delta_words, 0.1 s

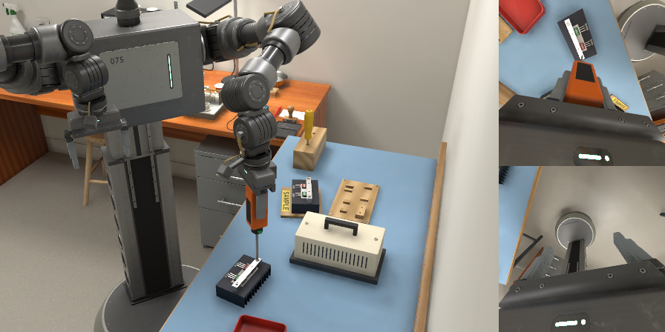R -361 633 1078, 0 100 0, -90 0 -43, 110. L 7 728 997, 0 100 -1, -39 1 92, 42. Base. Camera 941, -1 52 85, 100 1 0

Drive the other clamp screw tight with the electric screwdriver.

R right 0 L up 6 tipaway 0 close 10 B500500500
